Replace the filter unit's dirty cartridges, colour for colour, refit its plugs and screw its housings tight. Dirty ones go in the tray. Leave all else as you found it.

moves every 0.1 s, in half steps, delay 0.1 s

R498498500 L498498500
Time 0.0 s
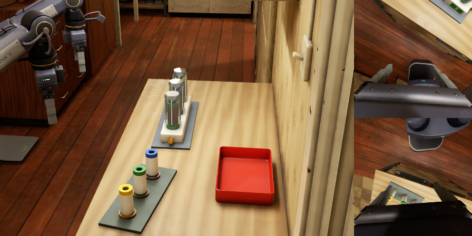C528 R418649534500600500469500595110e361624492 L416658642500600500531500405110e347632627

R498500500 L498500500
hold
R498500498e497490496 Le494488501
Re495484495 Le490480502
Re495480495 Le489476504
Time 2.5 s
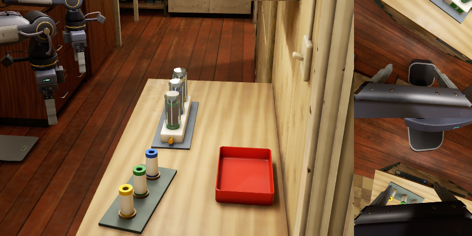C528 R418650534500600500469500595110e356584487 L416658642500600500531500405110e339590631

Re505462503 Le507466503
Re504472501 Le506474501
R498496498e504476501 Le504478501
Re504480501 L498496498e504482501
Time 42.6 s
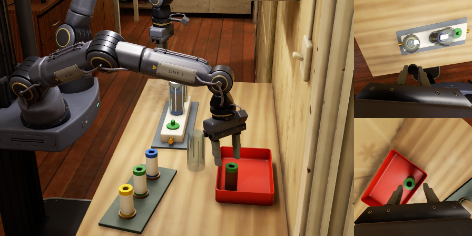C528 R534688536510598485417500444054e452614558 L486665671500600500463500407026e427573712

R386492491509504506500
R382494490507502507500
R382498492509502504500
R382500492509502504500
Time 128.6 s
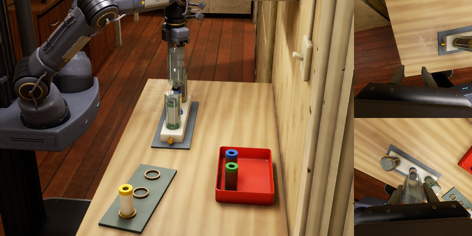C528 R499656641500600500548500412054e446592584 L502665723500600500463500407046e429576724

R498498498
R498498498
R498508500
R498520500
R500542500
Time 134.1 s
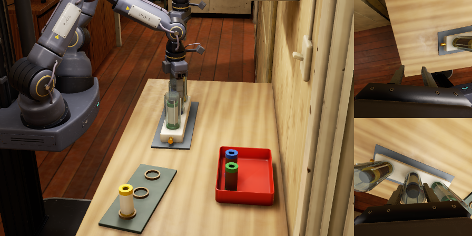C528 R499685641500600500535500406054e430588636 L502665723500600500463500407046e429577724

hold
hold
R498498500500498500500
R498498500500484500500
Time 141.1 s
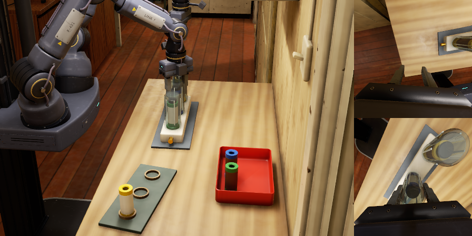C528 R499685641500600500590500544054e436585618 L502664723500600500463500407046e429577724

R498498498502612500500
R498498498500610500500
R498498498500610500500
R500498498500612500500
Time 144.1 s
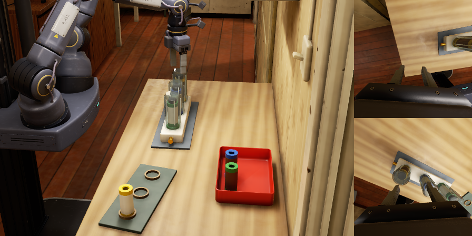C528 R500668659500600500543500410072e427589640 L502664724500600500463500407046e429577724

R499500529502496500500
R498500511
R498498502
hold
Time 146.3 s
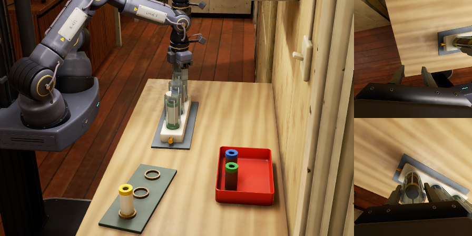C528 R502685667500600500545500411055e432597646 L502664723500600500463500407046e429577724

R497498496500500500490
R497498496500498500490
R497496496500484500490
R497496496500464500500
R497496496500430500500
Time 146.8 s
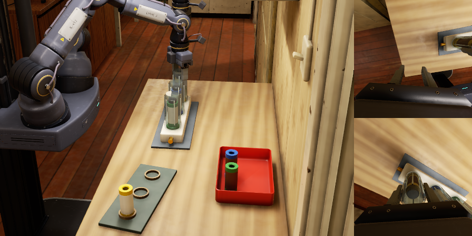C528 R502685667500600500552500414055e432597646 L503664724500600500463500407046e429577724

R497496496500402500500
R499496496500388500500
R499496496500386500500
R499496496500388500500
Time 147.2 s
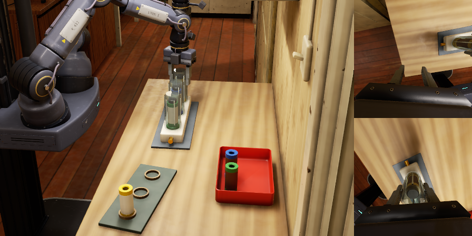C528 R501685667500600500594500467055e434595641 L502664723500600500463500407046e429576724

R499496496502386500500
R499496496502386500500
R499496496502386500500
R499496496500388500500
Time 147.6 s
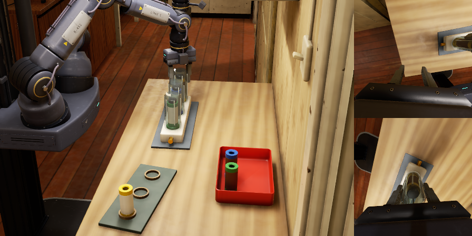C528 R501685667500600500589500546055e438594634 L502664724500600500463500407046e429577724

R499498496500386500500
R499498496500388502500
R499498496500388502500
R499498496500390502500
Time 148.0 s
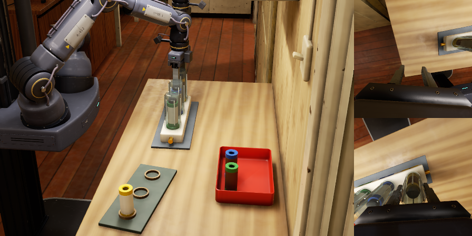C528 R501685667500600500526500597055e442594628 L502664723500600500463500407046e429577724

R500498498500390502500
R500498498500388502500
R500498498500386502500
R500498498500386502500
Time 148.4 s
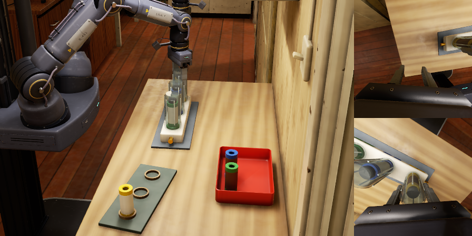C528 R501685667500600500447500585055e446595622 L502664723500600500463500407046e429577724

R500498498500388502500
R500498498500390502500
R500500498500388500500
R500500498500390500500
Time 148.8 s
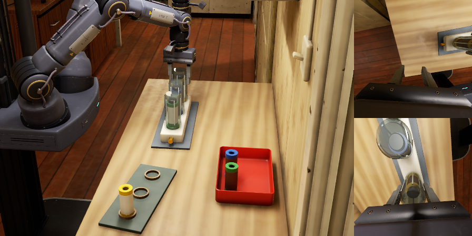C528 R501685667500600500402500520055e449597616 L502664723500600500463500407046e430577724

R500500498500386500500
R498500498500390500500
R498500498500388500500
R498500498500390500500
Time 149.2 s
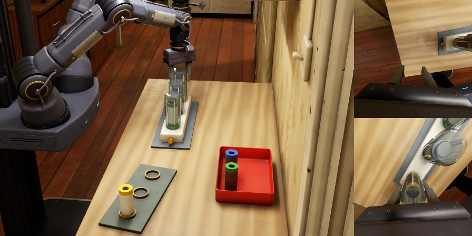C528 R502685667500600500419500441055e453599612 L502664723500600500463500407046e429577724

R498500498500390500500
R498500498500388500500
R498500498500390500500
R498500498500390500500
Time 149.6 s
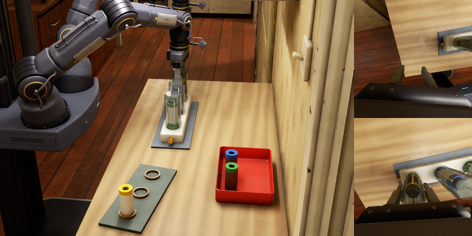C528 R502685667500600500487500401055e456603607 L502664723500600500463500407046e429577724

R497500496500394500500
R497500496500416500500
R497498496500448500514
R497498496500474500500
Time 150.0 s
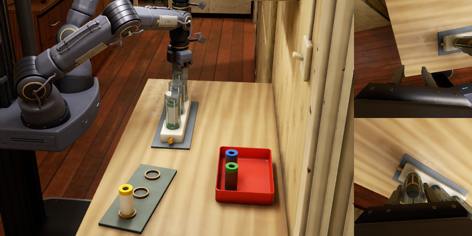C528 R502685667500600500552500415055e459606604 L502664724500600500463500407046e429577724

hold
hold
hold
hold
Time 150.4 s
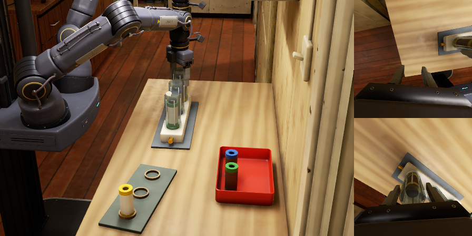C528 R501685667500600500558500418069e459607604 L502664723500600500463500407046e429577724

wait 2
R498498500500516500500
R498498498500536500500
R498498498500568500500
R498500498500594500500
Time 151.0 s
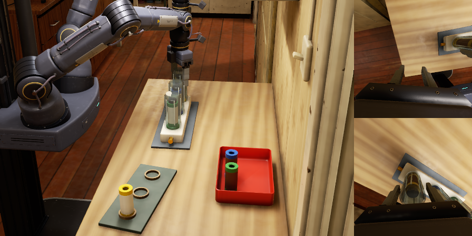C528 R502685667500600500547500412069e459606605 L502664723500600500463500407046e429577724

R498498500500608498500
R500498498500612498500
R498498498500610500500
R498498498500610500500
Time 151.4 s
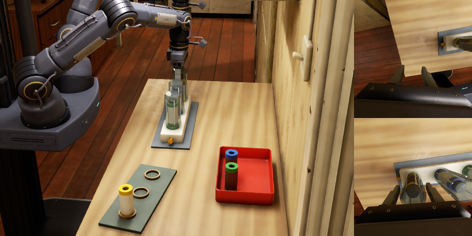C528 R502685667500600500474500403069e456602608 L502664723500600500463500407046e429577724

R498498498500612500500
R498498498500610500500
R498498498500610500500
R498498498500612500500
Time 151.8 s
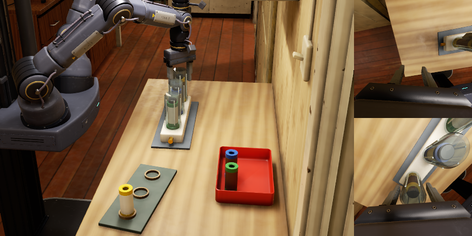C528 R502685667500600500412500452069e452599612 L502664723500600500463500407046e429577724

R498498498500612500500
R498498498500612500500
R498498498500610500500
R498498498500612500500
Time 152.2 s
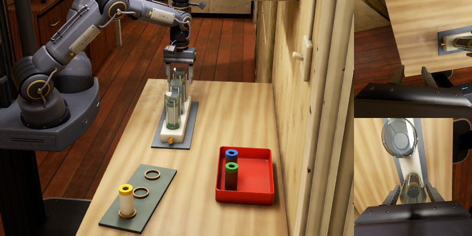C528 R502685667500600500405500532069e449596617 L502664723500600500463500407046e429577724

R498498498500610500500
R500498498500610500500
R498498498500610500500
R498500498500612500500
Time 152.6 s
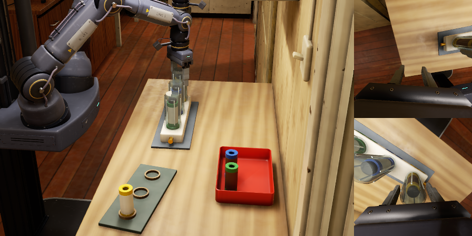C528 R502685667500600500458500591069e445595622 L502664723500600500463500407046e429577724

R498500498500610500500
R498498498500612500500
R498498498500612500500
R498500498500610500500
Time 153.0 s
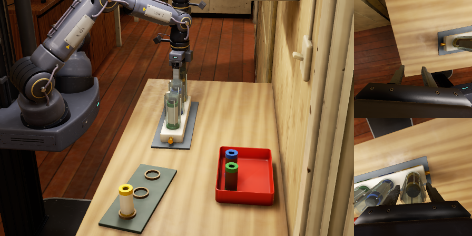C528 R502685667500600500538500592069e442594628 L502664723500600500463500407046e429577724

R498500498500612500500
R498498498500612500500
R498498498500610500500
R498498498500610500500
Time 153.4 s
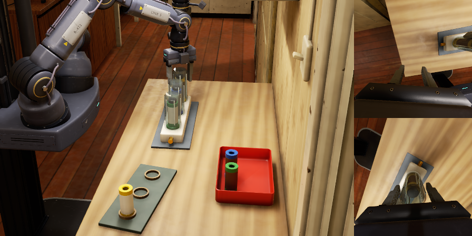C528 R501685667500600500594500535069e438594634 L502664723500600500463500407046e429577724

R498498498500612500500
R498498498500612500500
R498498498500612500500
R500498498500606500460
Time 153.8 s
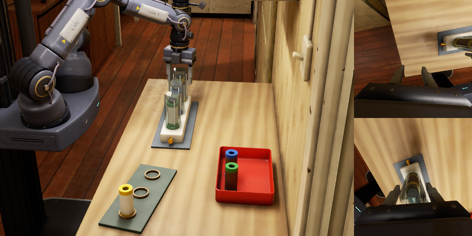C528 R501685667500600500590500455069e434595641 L502664723500600500463500407046e429577724

R500498498500582498460
R498500498500552500460
R498500498500526500460
R497498496500508500490
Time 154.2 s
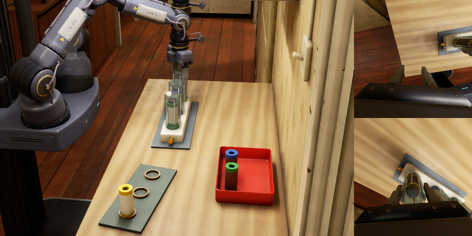C528 R502685667500600500548500412055e432597645 L502664723500600500463500407046e429577724

R497498496500500500490
R497498496500500500490
hold
R497498496500496500500
R497498496500482500500
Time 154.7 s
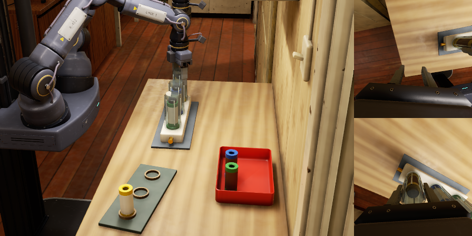C528 R502685667500600500545500411055e431597645 L502664724500600500463500407046e429577724

R497496496500464500500
R497496496500432500500
R497496496500404500500
R497496496500390500500
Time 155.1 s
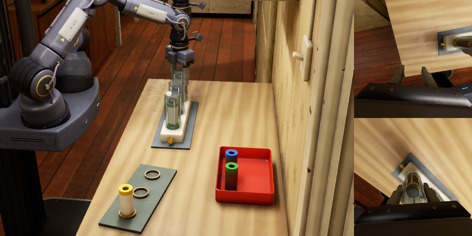C528 R501685667500600500573500432055e433596643 L503664724500600500463500407046e429577724

R497496496500386500500
R497496496500384500500
R497496496500386500500
R497496496500386500500
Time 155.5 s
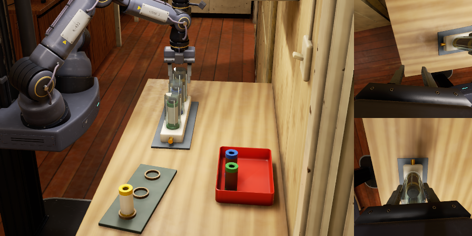C528 R501685667500600500600500507055e436594637 L502664723500600500463500407046e429577724

R497496496500386500500
R497498496500386500500
R499498496500384500500
R499498496500384500500
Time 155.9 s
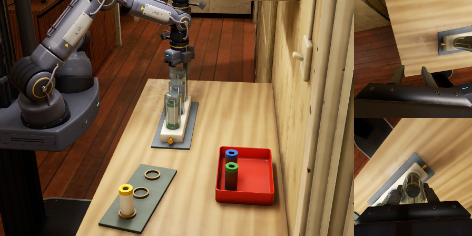C528 R501684667500600500563500578055e440593631 L502664723500600500463500407046e429576724

R499498496500388500500
R499498496500390500500
R500498498500388500500
R500498498500388500500
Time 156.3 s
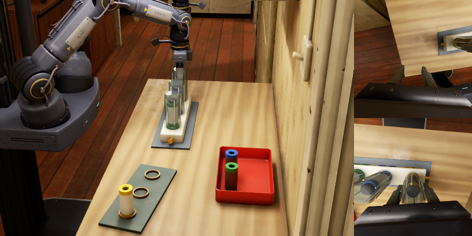C528 R501684667500600500486500599055e444594625 L502664723500600500463500407046e429577724

R498498498500388500500
R498498498500388500500
R498498498500388500500
R498500498500388500500
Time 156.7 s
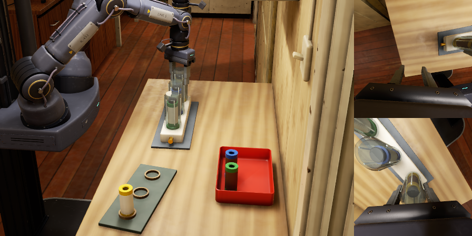C528 R501684667500600499418500557055e447595619 L503664723500600500463500407046e429577724

R498500498500388500500
R498500498500388502500
R498500498500386502500
R498500498500388500500
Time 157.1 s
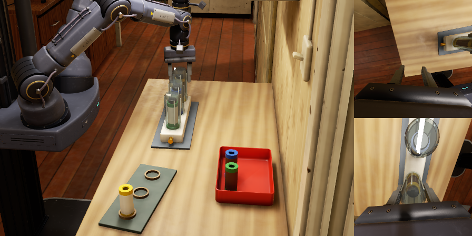C528 R501684667500600500402500479055e451598614 L502664723500600500463500407046e429577724

R498500498500390500500
R498500498500388500500
R498500498500390500500
R498500498500390500500
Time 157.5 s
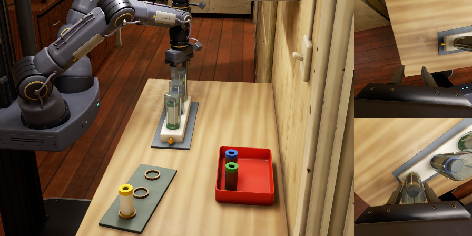C528 R502684667501600500448500414055e454601609 L502664723500600500463500407046e429577724

R498500498500388500500
R498500498500390500500
R497500496500394500500
R497496496500418500500
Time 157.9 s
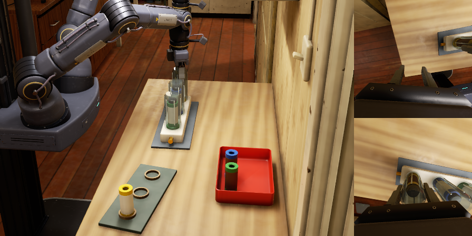C528 R502684667501600500527500404055e457604606 L502664723500600500463500407046e429577724

R497492496500446500500
R498492498500474500500
R498494498
hold
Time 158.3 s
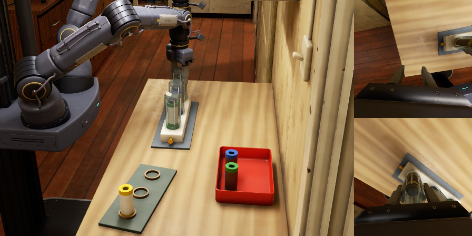C528 R502683667500600500558500418055e459606604 L502664723500600500463500407046e429577724

R498498498500500500500
hold
R498496498
R498486498
R498470498
R498444498
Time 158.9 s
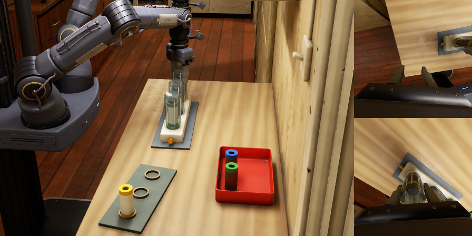C528 R501682667500600500558500418055e458606604 L502664723500600500463500407046e429577724

R498422498
R498414498
R498418498
R495434497500502500500
